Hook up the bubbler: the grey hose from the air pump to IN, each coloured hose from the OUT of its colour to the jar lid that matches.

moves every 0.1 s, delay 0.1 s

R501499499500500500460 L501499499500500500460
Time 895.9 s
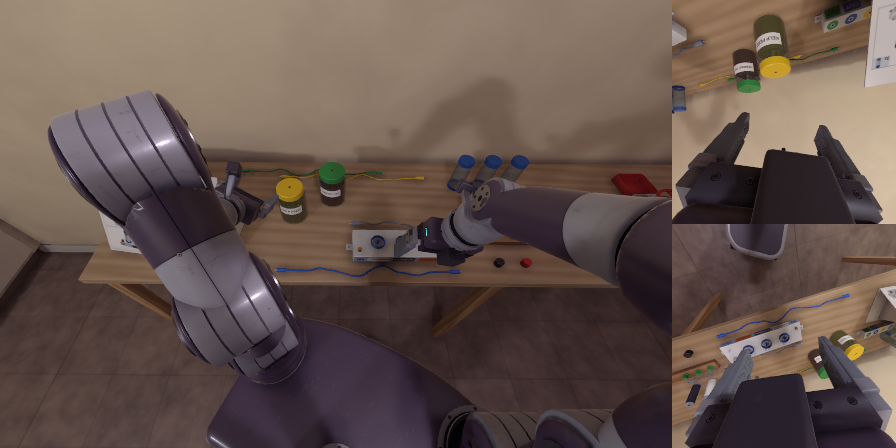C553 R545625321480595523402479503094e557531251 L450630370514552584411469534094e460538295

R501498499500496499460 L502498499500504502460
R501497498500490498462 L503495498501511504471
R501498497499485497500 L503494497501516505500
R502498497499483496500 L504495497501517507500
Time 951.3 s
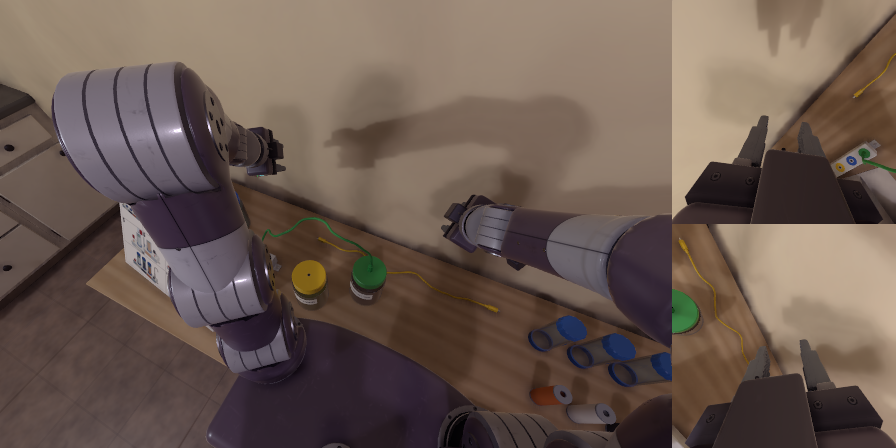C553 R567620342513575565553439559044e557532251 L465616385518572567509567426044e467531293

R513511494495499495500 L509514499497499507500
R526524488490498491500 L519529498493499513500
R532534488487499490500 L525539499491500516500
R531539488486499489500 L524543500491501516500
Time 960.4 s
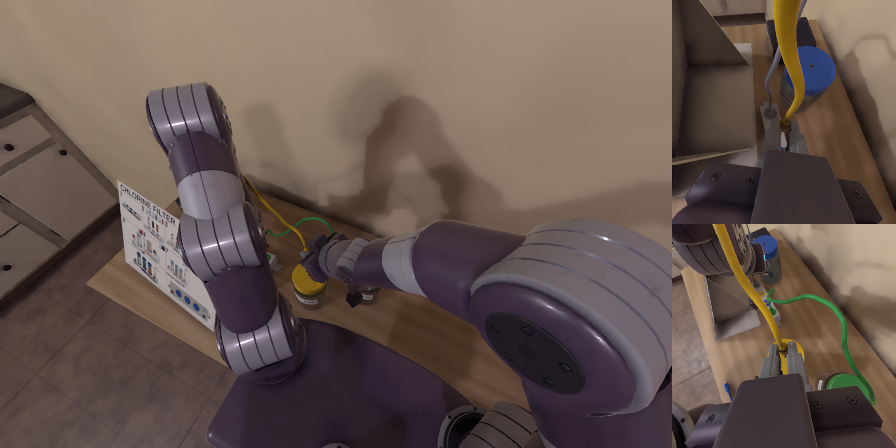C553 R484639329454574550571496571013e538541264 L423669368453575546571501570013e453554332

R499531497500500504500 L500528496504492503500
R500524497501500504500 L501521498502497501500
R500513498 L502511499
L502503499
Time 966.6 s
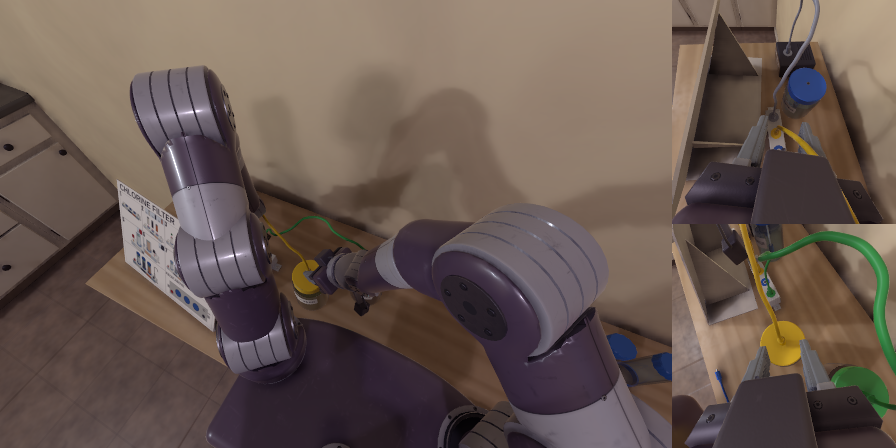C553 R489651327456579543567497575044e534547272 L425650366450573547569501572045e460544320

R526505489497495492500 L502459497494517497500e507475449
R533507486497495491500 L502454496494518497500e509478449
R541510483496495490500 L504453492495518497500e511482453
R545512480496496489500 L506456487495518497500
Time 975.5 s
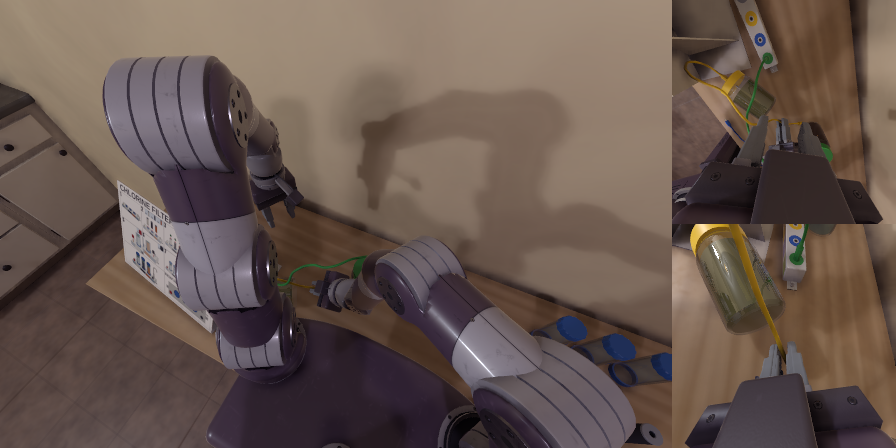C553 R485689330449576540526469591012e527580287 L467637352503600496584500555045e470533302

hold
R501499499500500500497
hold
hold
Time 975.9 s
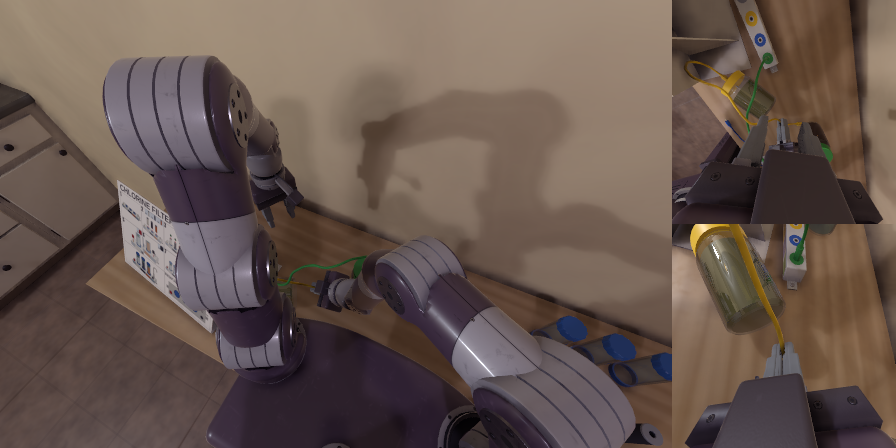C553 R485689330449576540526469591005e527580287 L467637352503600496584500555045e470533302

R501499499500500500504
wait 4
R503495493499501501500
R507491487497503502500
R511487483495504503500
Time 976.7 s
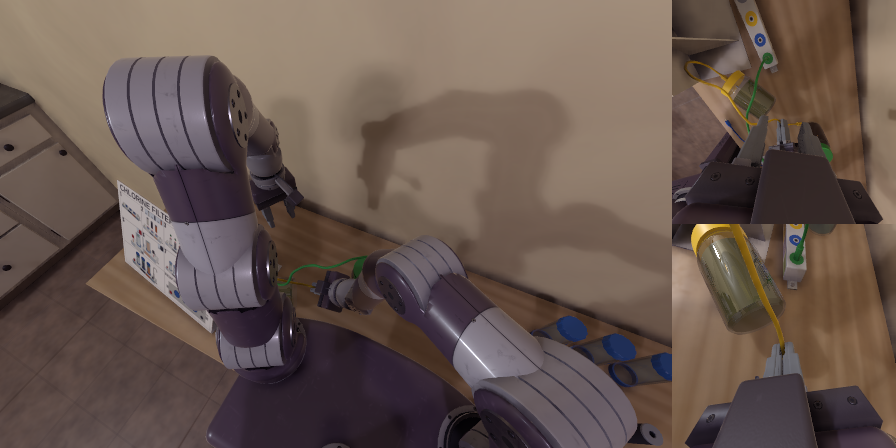C553 R486688329449576540527470592005e528579286 L467637352503600496584500555045e470533302

R515485479494504504500
R520482476493503504500
R526481475492503503500
R531483476492503502500
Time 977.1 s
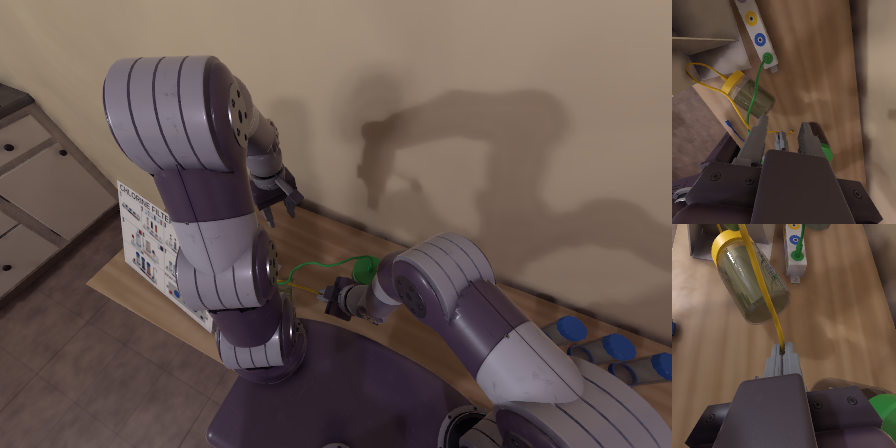C553 R492682321447576537533479592005e532571283 L467637352503600496584500555045e470533302

R534485477493502501500
R536486479494500500500
R538487480495499500500
R539488482496498499500
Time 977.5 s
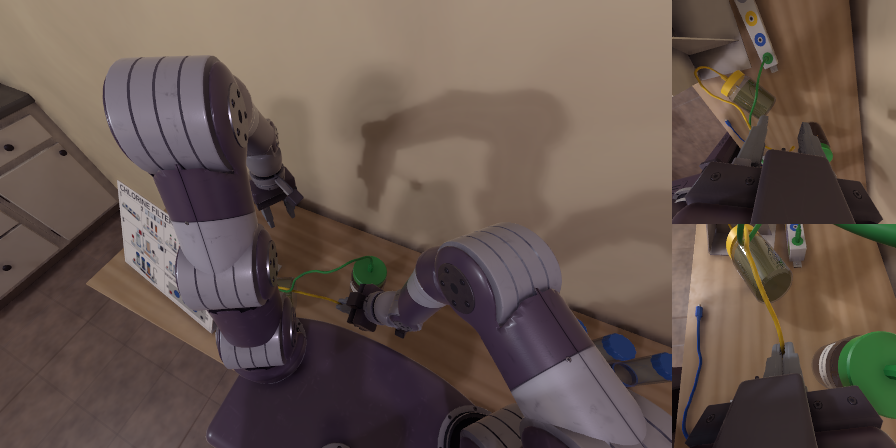C553 R506675311446579530536489592005e542562280 L467637352503600496584500555045e470533302

R540489483497497498500
R540489484498496498500
R540489484499495498500
R541490484499494497500
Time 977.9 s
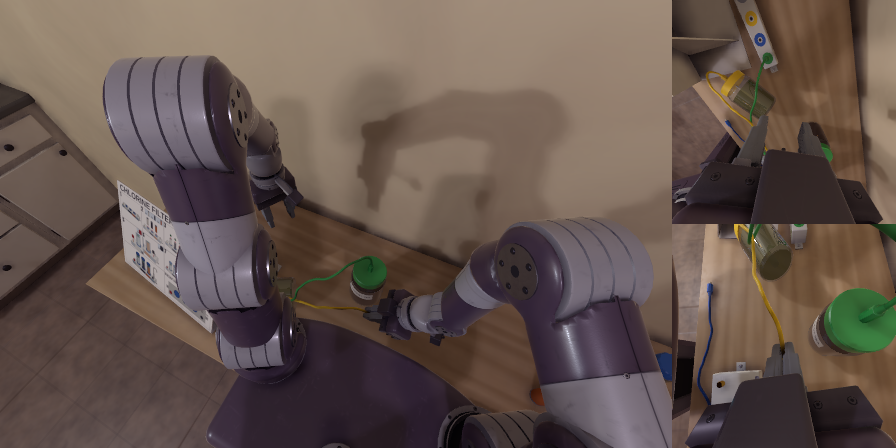C553 R523670304447581525533492594005e555555278 L467637352503600496584500555045e470533302

R542490485500494496500
R543491486501493496500
R542492486501492496500
R542493487501492495500
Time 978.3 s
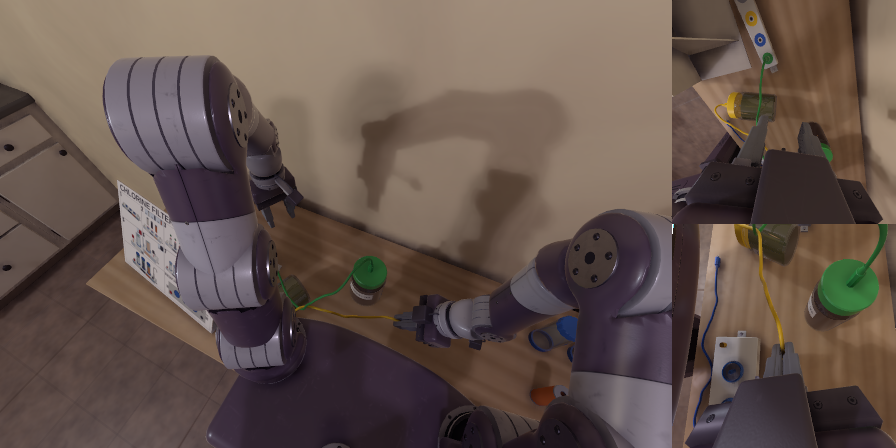C553 R541666298449583521524490597005e568550275 L467637352503600496584500555045e470533302

R542493489501493494500
R540495490501493494500
R536496491501493495500
R530497493501494496500
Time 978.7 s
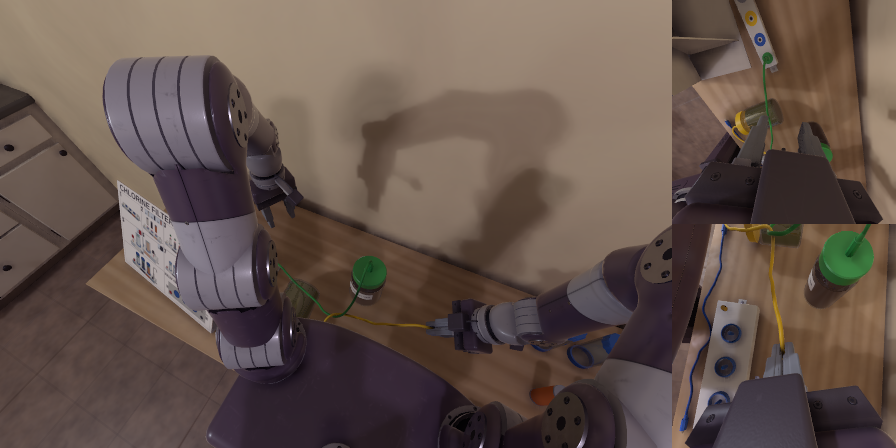C553 R558663293453586517512487598005e577546270 L467637352503600496584500555045e469533302

R524497494501496497500
R515498496501498498500
hold
R501499499500499499500
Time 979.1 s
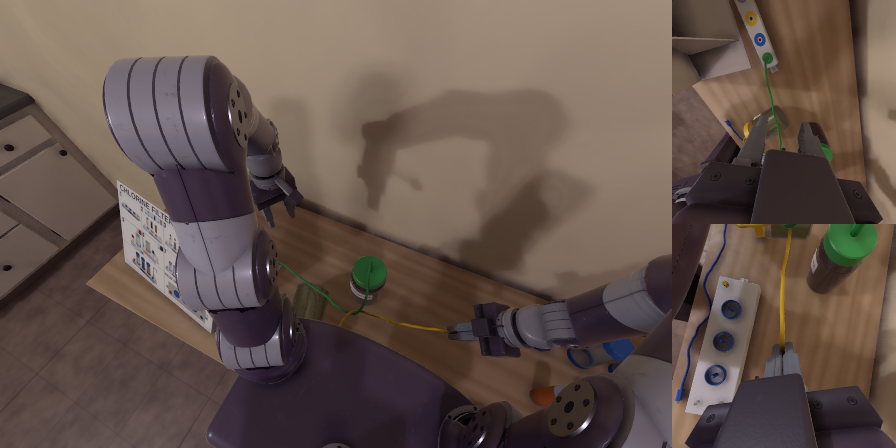C553 R568662291455588516506485599005e582545268 L467637352503600496584500555045e469533302

hold
hold
hold
hold
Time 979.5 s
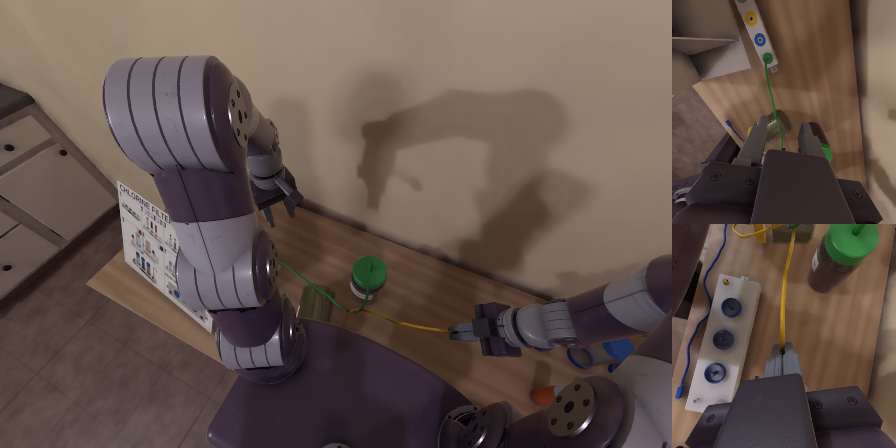C553 R568662291456588515505485599005e582545268 L467637352503600496584500555045e469533302

hold
hold
hold
hold
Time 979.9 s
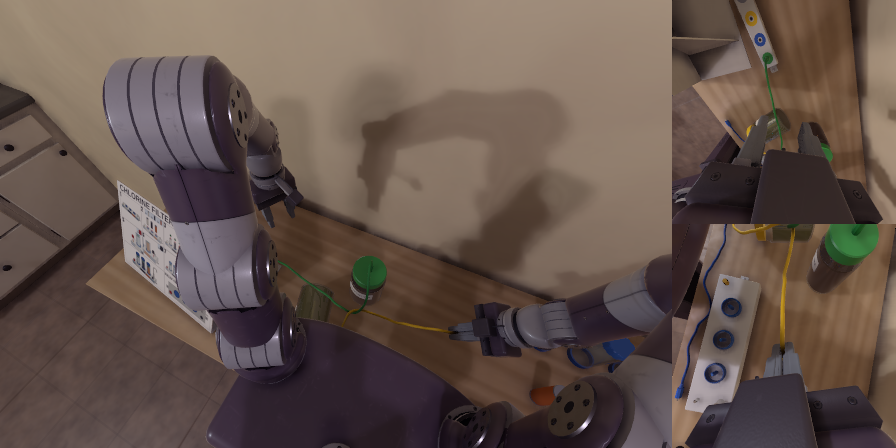C553 R568662291456588515505485599005e582545268 L467637352503600496584500555045e469533302

hold
hold
hold
hold
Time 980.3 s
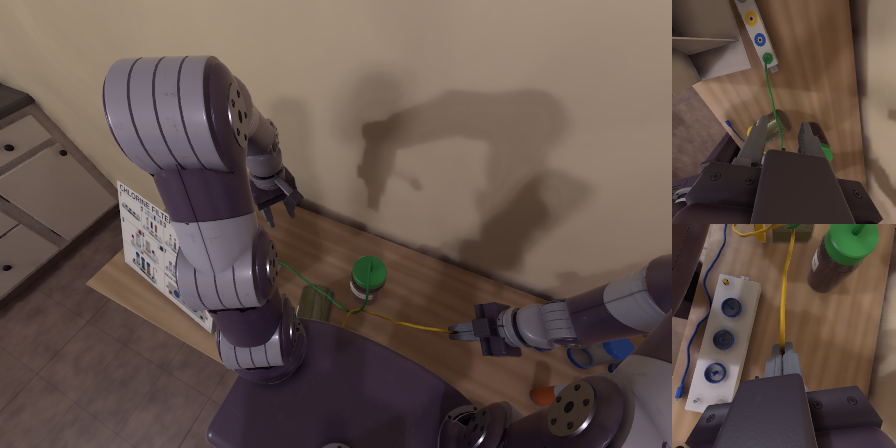C553 R568662291456588515505485599005e582545268 L467637352503600496584500555045e469533302

hold
hold
hold
hold
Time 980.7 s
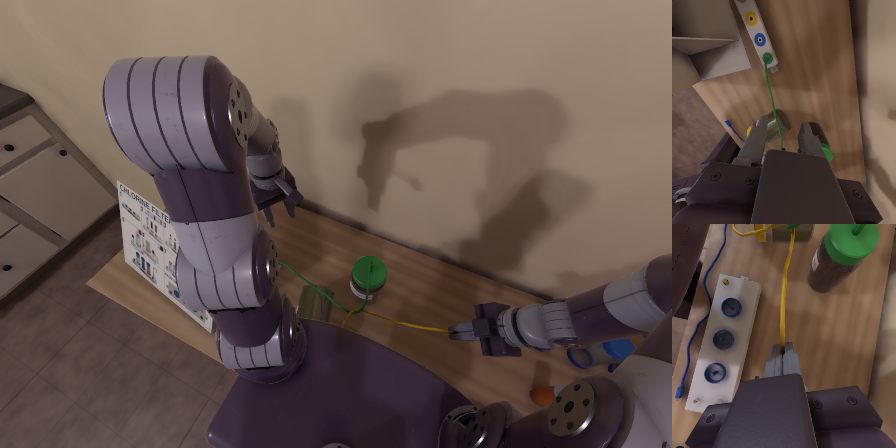C553 R568662291456588515505485599005e582545268 L467637352503600496584500555045e469533302

R499501500
R493506502499502500500
R485513503499503500500
R477519505499504500500e491516513 Le500500501
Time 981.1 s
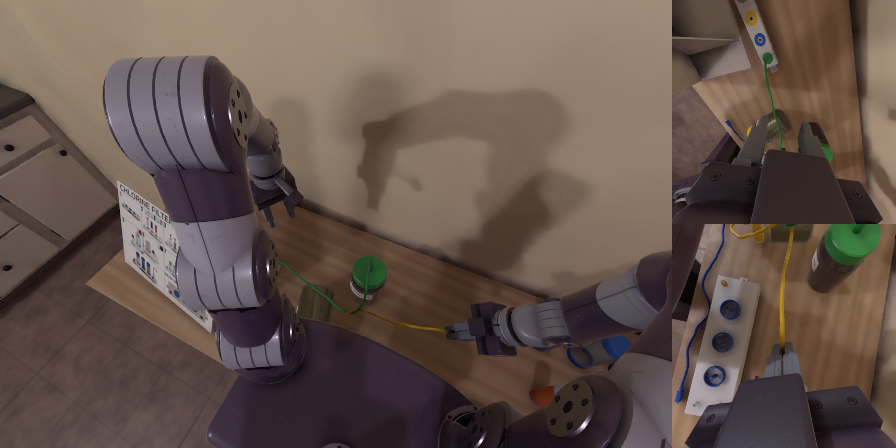C553 R566664292456588515507487599005e582546269 L467637352503600496584500555045e469533302

R472524506498505500500
R469527506498506500500
R467529507498507500500
R467530508498507499500
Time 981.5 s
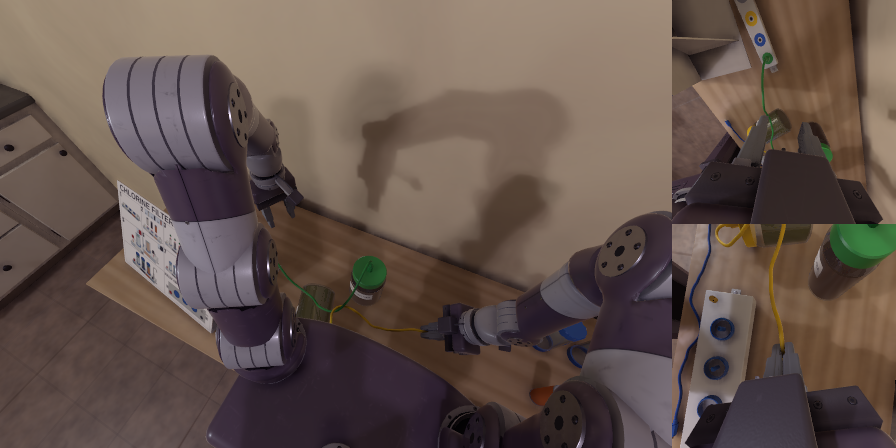C553 R554675295457589515514490598005e576554277 L467637352503600496584500555045e469533302

R467530508498507499500
R468529508498506499500
R470528509498506498500
R474525508498506498500
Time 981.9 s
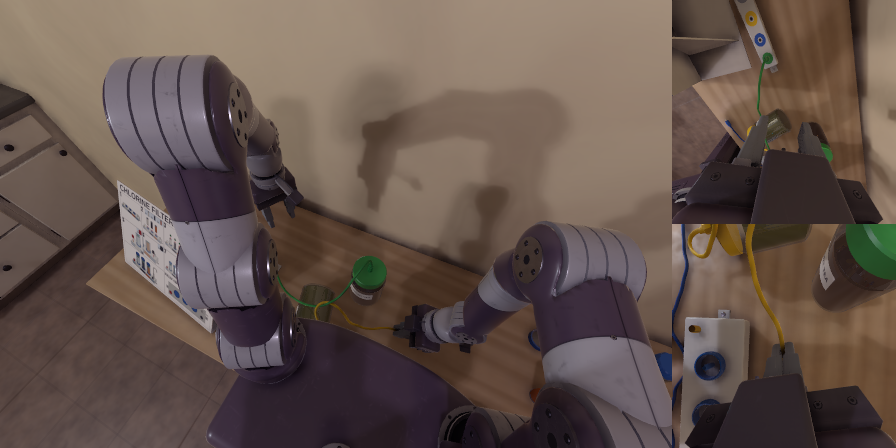C553 R540688299460590516523493597005e565566284 L467637352503600496584500555045e469533302

R478521506498505499500
R483517504499504500500
R487512503499503500500
R493506502
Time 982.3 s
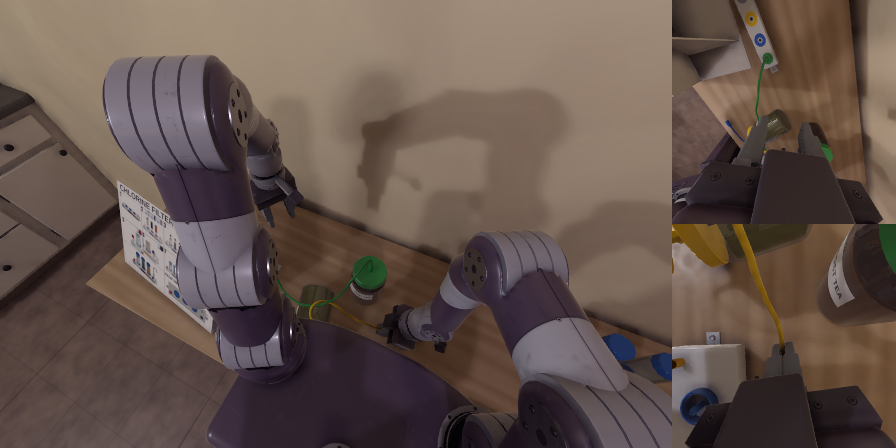C553 R531697302462591516530496595005e554575288 L467637352503600496584500555045e469533302

hold
R500500499
hold
hold
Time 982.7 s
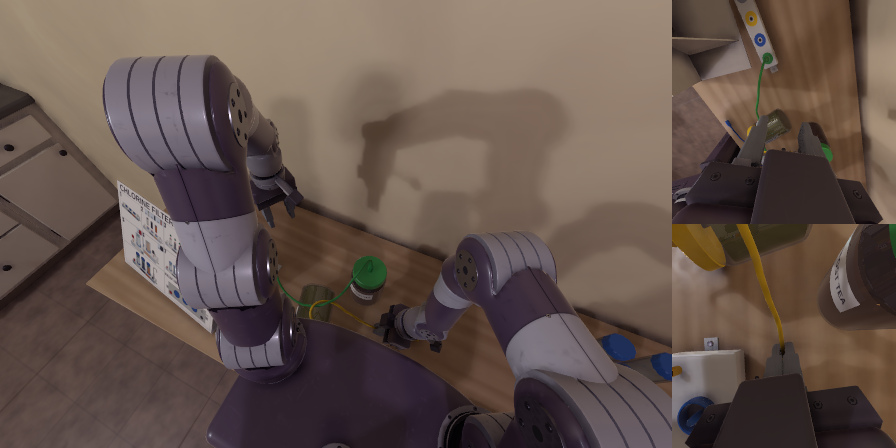C553 R530698303462591516530496595005e553577289 L467637352503600496584500555045e469533302

R495495500501501501500 L505504487496494497500
R489490502501502502500 L510510476492488494500
R484486503501502503500 L511512472491485492500
R482485504501503503500 L511512472491485492500
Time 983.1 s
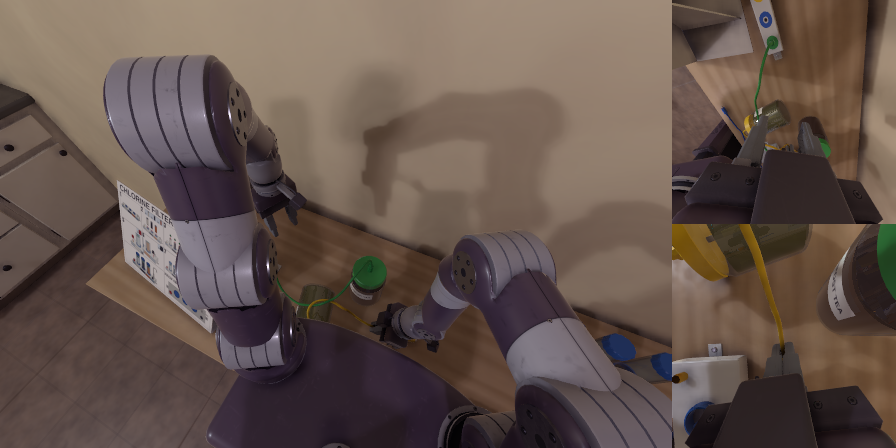C553 R527696303461591517532496595005e551575288 L470640346509599489577500564045e469533302

R480483505501504504500 L512513473491485491500
R479481506501504505500 L513513473492486490500
R480482507501503505500 L513513474493486490500
R481484506500503504500 L512513476493486490500
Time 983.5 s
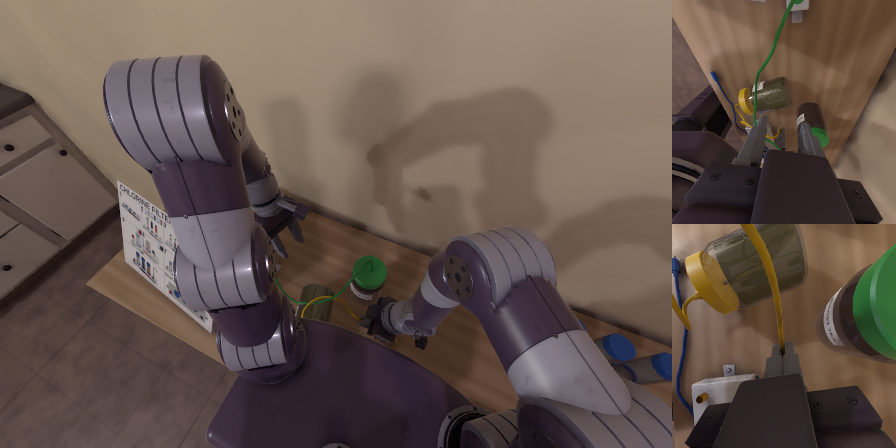C553 R518688306457588521538496592005e546570285 L475646335526595481561499579045e467534305

R484486505500503504500 L511512479493487490500
R487488504501502503500 L510510481494489492500
R489490504501502503500 L506506488497494495500e496504503
R491492503 Le499502499
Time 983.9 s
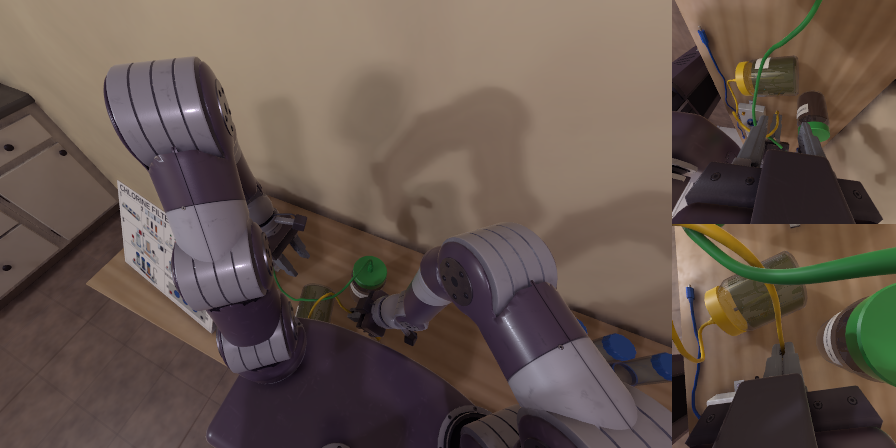C553 R512683309454586523542498591005e543566283 L479651326541589478546500589045e464537309

R496495501500501501500 L501499499
R499498499
hold
hold
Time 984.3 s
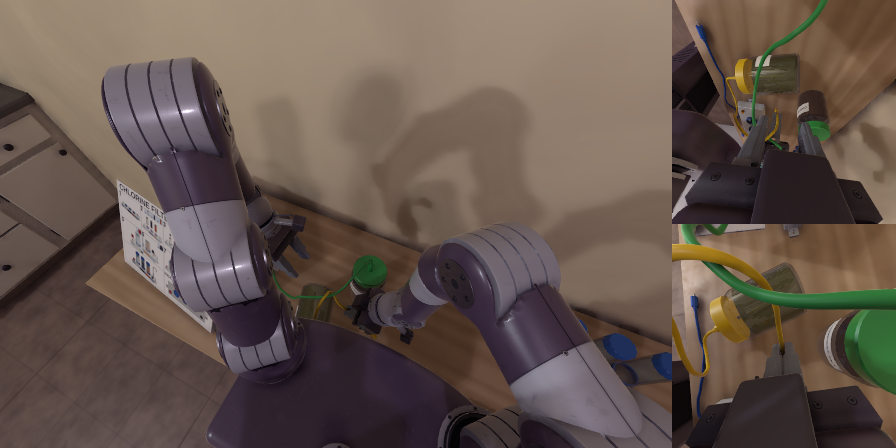C553 R509681309453585524543498590005e542564282 L479650326542588479545500589045e463537309

hold
L509503495496504495494
L517507492493509489500
L520509492491511487500
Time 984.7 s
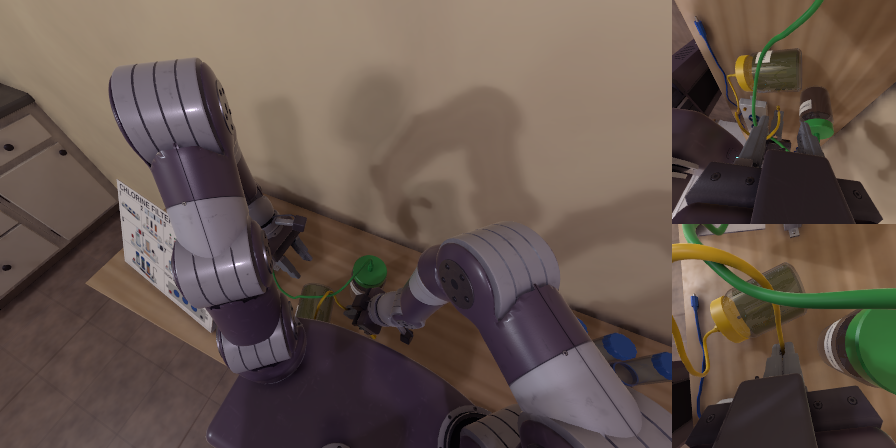C553 R509681309453585524543498590005e542564282 L482651325546585473549501587039e463538311

L520510491491510487500
L523514487492510487500
L525519484492509488500
L525524482495506492500
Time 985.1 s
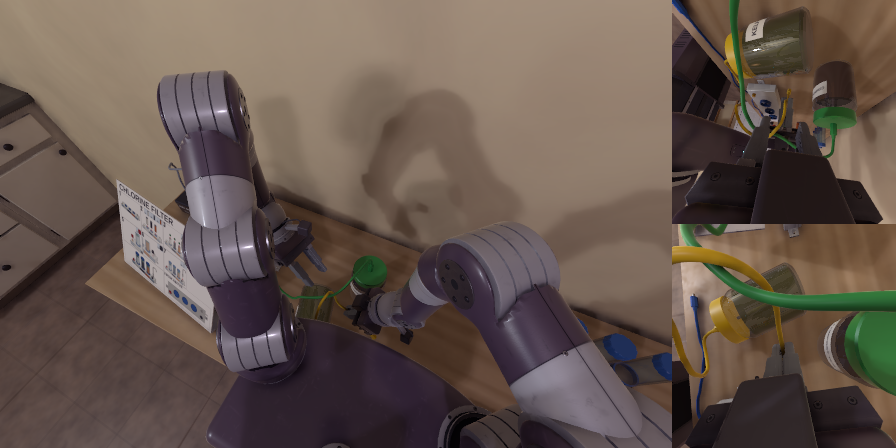C553 R509681309453585524543498590005e542564281 L491657321555571455562501578039e462548326

L523527481498503495500
L519524482
L515519485
L512513489
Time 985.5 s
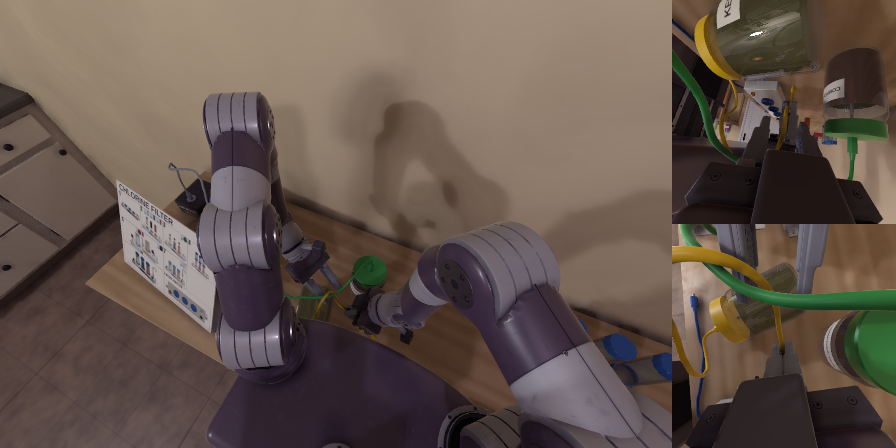C553 R509681309453585524543498590005e542564281 L500668313557565450566500575039e466560338

L509509492
L505505495
hold
hold
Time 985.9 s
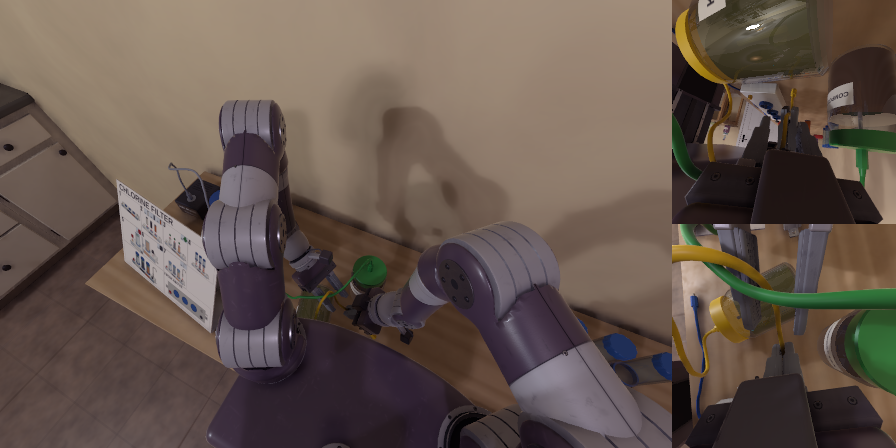C553 R509681309453585524543498590005e542564281 L503672311557565450566500575039e470564340

hold
L500499498500500500494
R501499499
L501499499500500500494
hold
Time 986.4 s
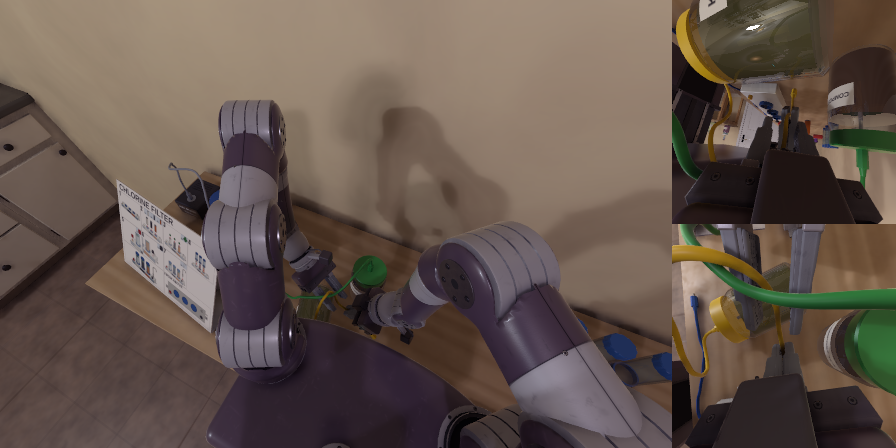C553 R510681309453585524543498590005e542564282 L503672311557565450566500575027e470564340

L500499499500500500494
hold
L500499499500500500494
hold
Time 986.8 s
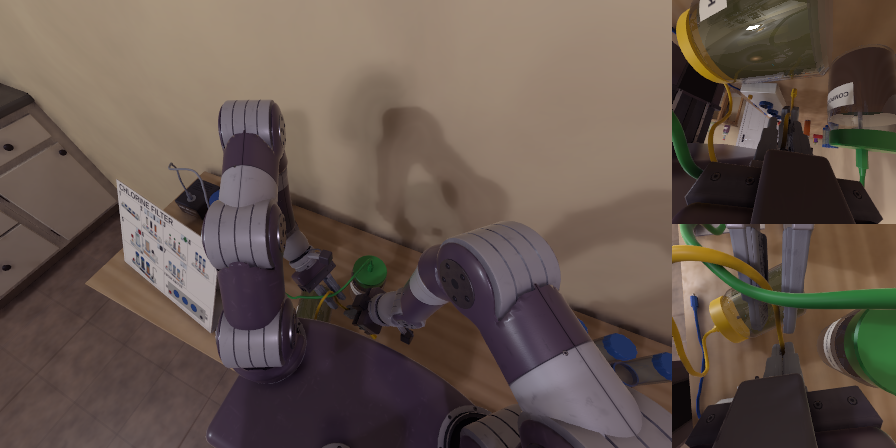C553 R510681309453585524543498590005e542564282 L503671311557565450566500575015e469564340

L501500499500500500495
hold
L501499498500500501497
hold
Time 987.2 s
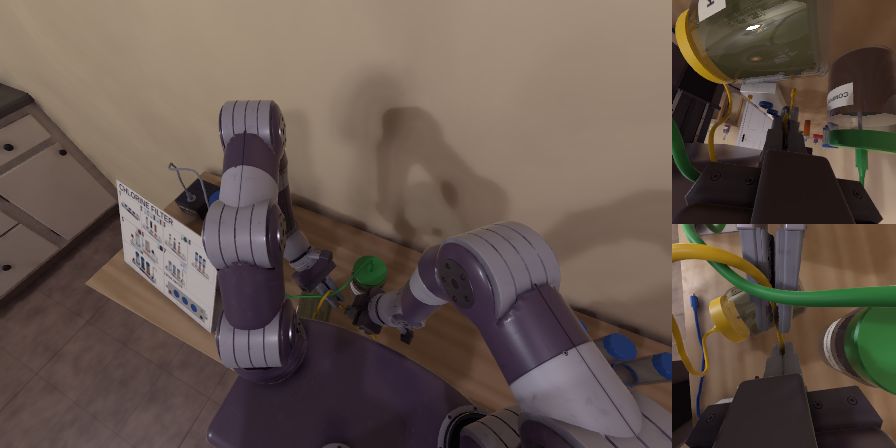C553 R510681309453585524543498590005e542564281 L503672311557565450566500575009e470564340

L500499499501500500500
hold
hold
hold
R500500499500500500535
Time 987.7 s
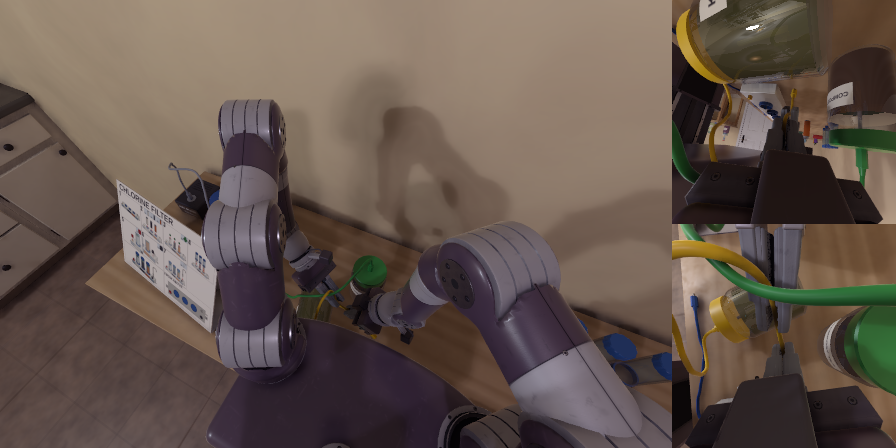C553 R510681309453585524543498590005e542564282 L503671311557566451566500575009e470564340

hold
hold
R501499498
R507493496
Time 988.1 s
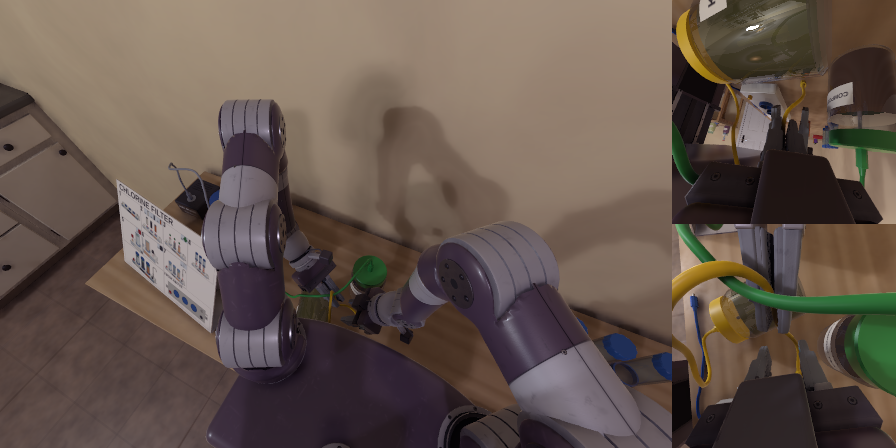C553 R509681309453585524543498590040e542564282 L503672311557566451566500575009e470564340

R517483492
R527475489
R536471485500502501500
R539472485500504502500 L498497501501499501500
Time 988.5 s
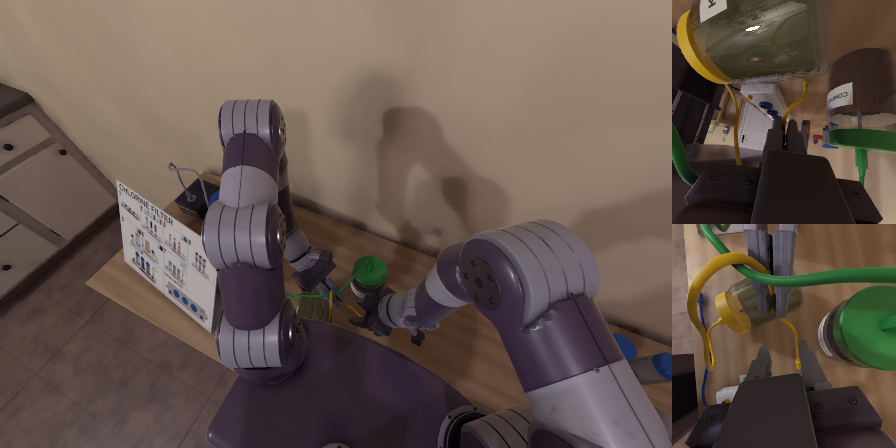C553 R516674307453585524543498590040e547558278 L503672311557566450566500575009e470564340

R537477486500505502500 L493493505502498503500
R531483489500505502500 L487489510503497505500
R525487491500505502500 L483485513505496506500
R516491494 L480481516506495507500
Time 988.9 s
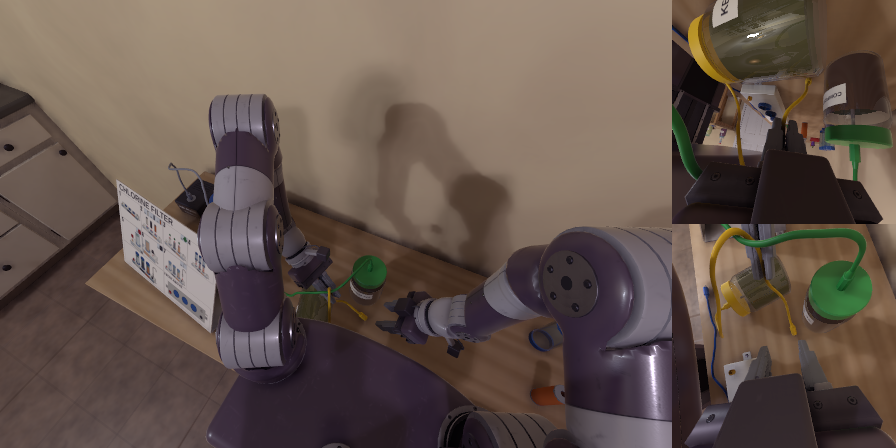C553 R531665301452583527549499587040e558549271 L500669314556569454564500577009e467560337

R507496497 L476478517506494509500
L474476517507494510500
R501500499500501500500 L473474516507494510500
L473472514507494510500
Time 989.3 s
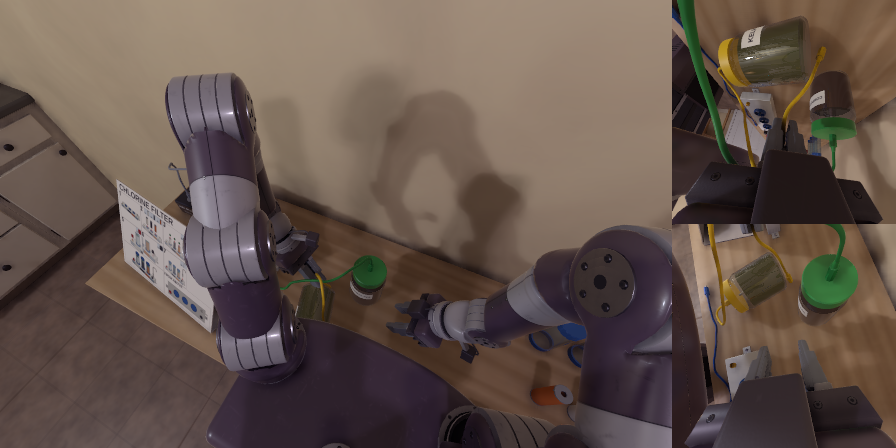C553 R536662300452583529551500586040e562547269 L490660322550579466557500582009e463547324

L474470512506493511500
L476470510505493512500
L478471509505493512500
L481472508505493511500
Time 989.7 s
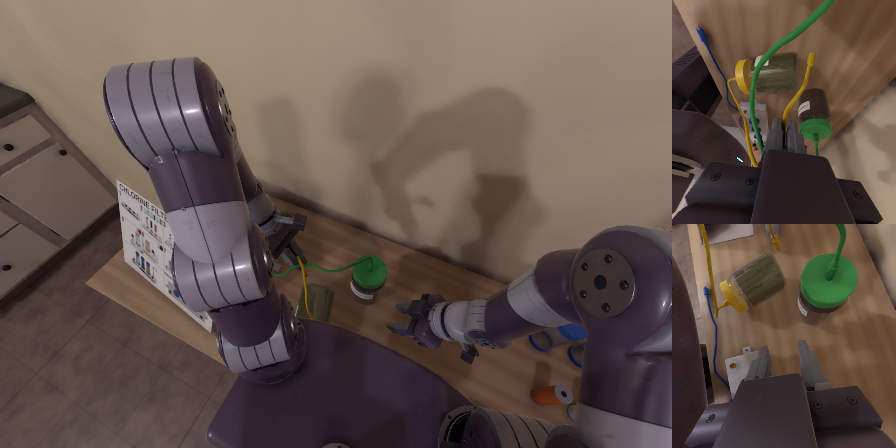C553 R536662300452583529552500586040e562547269 L479648328540589479548500588009e464536306

L483474507505493510500
L486476505504494509500
L489480504503495508500
L492486503502496506500
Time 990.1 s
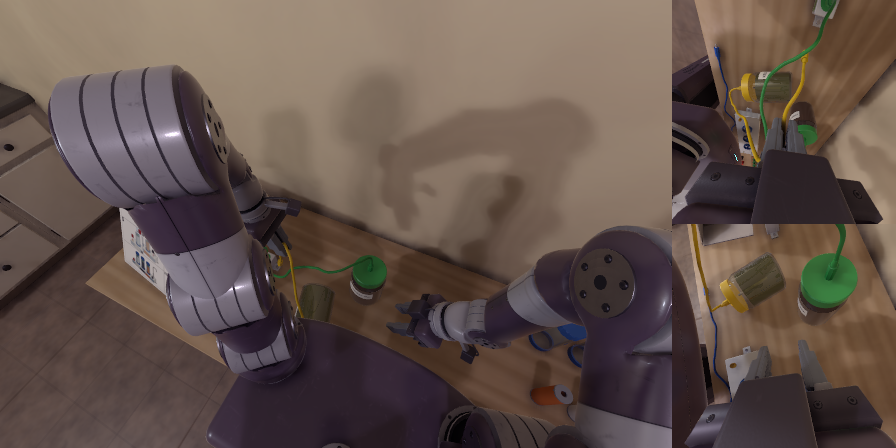C553 R536662300452583529552500586040e562547269 L471637331527596489539499592009e468531291

L496493502
hold
hold
L501499500
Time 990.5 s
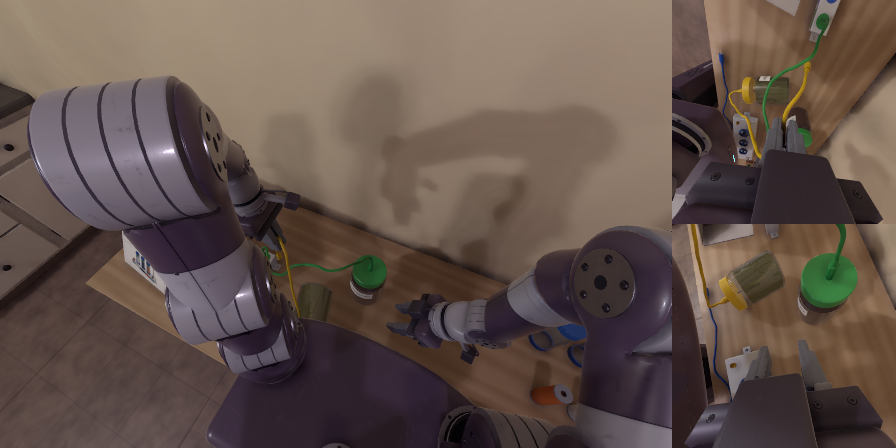C553 R536662300452583529552500586040e562547269 L469633332523597492536500593009e469530287

hold
hold
hold
L501500500
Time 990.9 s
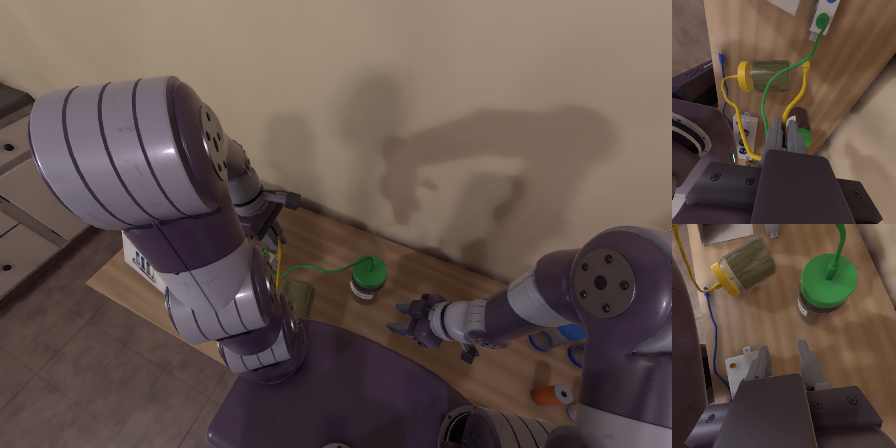C553 R536662300452583529552500586040e562547269 L469633332523597492536500593009e469530287

hold
hold
hold
hold
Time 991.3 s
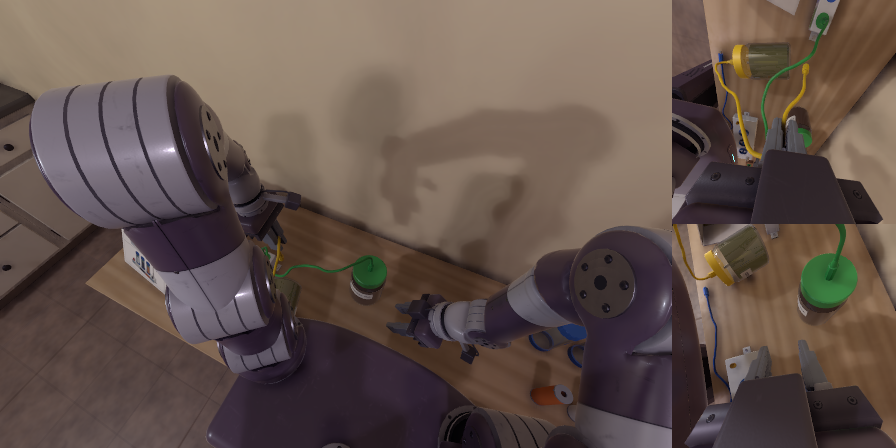C553 R536662300452583529552500586040e562547269 L469634332523597492536500593009e469530287

hold
hold
hold
hold
